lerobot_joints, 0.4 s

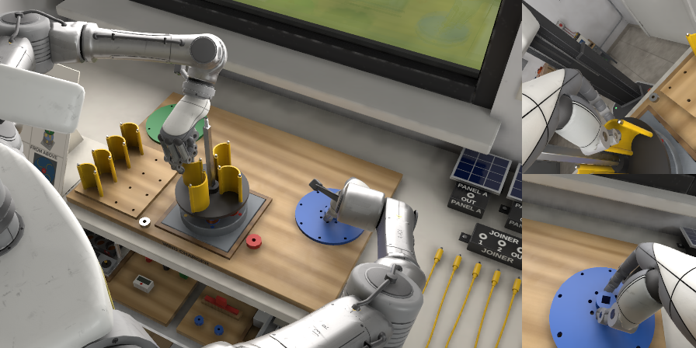R joints 65 9 -81 37 -92 22 -156, 707 162 42, -13 40 -91, 95 32 0, 13, tips 15 29 134, 17 69 135, 7 48 67, -11 46 60. L joints 41 69 -47 104 116 -101 -126, 465 366 166, -1 -21 -98, 96 27 -7, 5, tips 16 -36 134, 17 -64 135, 7 -49 70, -11 -46 63. Torso joints 826. Camera 39 -471 1086, 42 56 -72, 80 -60 0
{"right_j1.pos": 64.9, "right_j2.pos": 8.9, "right_j3.pos": -81.0, "right_j4.pos": 37.4, "right_j5.pos": -91.9, "right_j6.pos": 22.2, "right_j7.pos": -156.1, "right_grip.pos": 13, "right_thumb_x.pos": 15.1, "right_thumb_y.pos": 29.2, "right_thumb_z.pos": 133.7, "right_index_x.pos": 16.9, "right_index_y.pos": 69.0, "right_index_z.pos": 135.2, "right_middle_x.pos": 7.0, "right_middle_y.pos": 48.5, "right_middle_z.pos": 67.5, "right_ring_x.pos": -10.8, "right_ring_y.pos": 46.2, "right_ring_z.pos": 60.0, "left_j1.pos": 40.9, "left_j2.pos": 69.4, "left_j3.pos": -46.7, "left_j4.pos": 103.9, "left_j5.pos": 116.0, "left_j6.pos": -100.8, "left_j7.pos": -125.8, "left_grip.pos": 4, "left_thumb_x.pos": 16.1, "left_thumb_y.pos": -35.7, "left_thumb_z.pos": 133.7, "left_index_x.pos": 17.0, "left_index_y.pos": -64.1, "left_index_z.pos": 134.9, "left_middle_x.pos": 7.2, "left_middle_y.pos": -48.7, "left_middle_z.pos": 70.4, "left_ring_x.pos": -10.6, "left_ring_y.pos": -45.7, "left_ring_z.pos": 62.5, "t1.pos": 826.4}

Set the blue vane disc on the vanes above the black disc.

{"right_j1.pos": 66.8, "right_j2.pos": 10.5, "right_j3.pos": -82.3, "right_j4.pos": 40.5, "right_j5.pos": -93.7, "right_j6.pos": 22.9, "right_j7.pos": -151.3, "right_grip.pos": 0, "right_thumb_x.pos": 16.8, "right_thumb_y.pos": 51.2, "right_thumb_z.pos": 127.4, "right_index_x.pos": 19.9, "right_index_y.pos": 47.2, "right_index_z.pos": 127.3, "right_middle_x.pos": 7.0, "right_middle_y.pos": 48.1, "right_middle_z.pos": 68.0, "right_ring_x.pos": -10.8, "right_ring_y.pos": 45.7, "right_ring_z.pos": 60.2, "left_j1.pos": 42.1, "left_j2.pos": 72.2, "left_j3.pos": -44.7, "left_j4.pos": 106.2, "left_j5.pos": 119.8, "left_j6.pos": -100.9, "left_j7.pos": -121.2, "left_grip.pos": 6, "left_thumb_x.pos": 15.6, "left_thumb_y.pos": -33.9, "left_thumb_z.pos": 134.1, "left_index_x.pos": 16.5, "left_index_y.pos": -67.0, "left_index_z.pos": 135.3, "left_middle_x.pos": 6.2, "left_middle_y.pos": -48.0, "left_middle_z.pos": 77.7, "left_ring_x.pos": -10.6, "left_ring_y.pos": -44.1, "left_ring_z.pos": 70.0, "t1.pos": 826.5}
